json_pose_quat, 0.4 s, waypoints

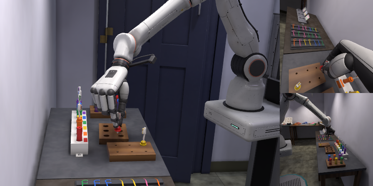R 659 41 125, -5 18 -98, 84 54 5, 0, tips 21 52 176, 23 74 178, 9 63 90, -14 59 81, -31 59 73. Base. Camera 1148 1167 588, -43 -86 -28, -90 44 6
{"arm": {"position": [0.659, 0.041, 0.125], "rotation": [0.065, -0.477, -0.874, -0.065], "gripper": 0.000, "thumb": [0.021, 0.052, 0.176], "index": [0.023, 0.074, 0.178], "middle": [0.009, 0.063, 0.090], "ring": [-0.014, 0.059, 0.081], "little": [-0.031, 0.059, 0.073]}, "base": [0.000, 0.000, 0.000]}

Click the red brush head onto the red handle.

{"arm": {"position": [0.742, -0.011, 0.148], "rotation": [0.064, -0.478, -0.874, -0.065], "thumb": [0.022, 0.061, 0.173], "index": [0.025, 0.065, 0.174], "middle": [0.009, 0.064, 0.089], "ring": [-0.014, 0.061, 0.080], "little": [-0.030, 0.058, 0.073]}, "base": [0.001, 0.001, 0.000]}
